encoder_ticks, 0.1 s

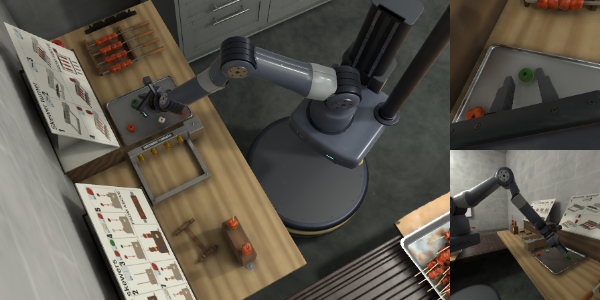R joints 52 69 68 87 -21 114, 410 -588 37, 11 -73 -68, -99 -14 0, 37. Torso joints 525. Base. Camera 904 178 1621, -31 -23 -92, -62 78 2
2645,2837,2824,3036,1808,3347,37,525,0,0,2048

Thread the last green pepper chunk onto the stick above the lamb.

2651,2862,2789,3052,1812,3325,37,525,0,0,2048
